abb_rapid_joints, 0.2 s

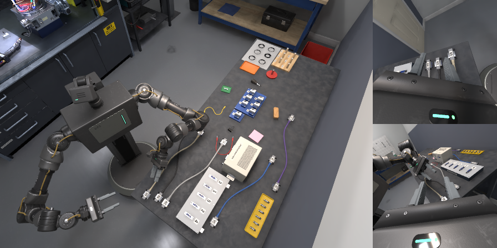R joints 45 53 -23 118 -54 26 -99, 489 -179 265, 15 97 -19, 97 -18 -14, 45. L joints 63 34 -53 134 -67 -30 -115, 481 37 166, 43 -72 -55, -82 -6 -57, 44. Torso joints 679. Base. Camera 896 -25 1332, -43 30 -85, 61 79 -2
T_ROB_R: MoveAbsJ [45.2,53.1,-22.6,117.5,-53.8,25.7,-98.6], vmax, fine, tool0;
T_ROB_R: g_MoveTo 45.1;
T_ROB_L: MoveAbsJ [63.1,34.1,-53.3,133.6,-66.9,-29.6,-114.9], vmax, fine, tool0;
T_ROB_L: g_MoveTo 44.4;
Set_torso [678.7];
Set_base [0.0,0.0,0.0];

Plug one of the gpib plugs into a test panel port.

T_ROB_R: MoveAbsJ [53.4,48.5,-32.0,111.8,-61.7,24.5,-107.5], vmax, fine, tool0;
T_ROB_L: MoveAbsJ [63.7,33.3,-54.2,133.5,-68.1,-30.8,-114.9], vmax, fine, tool0;
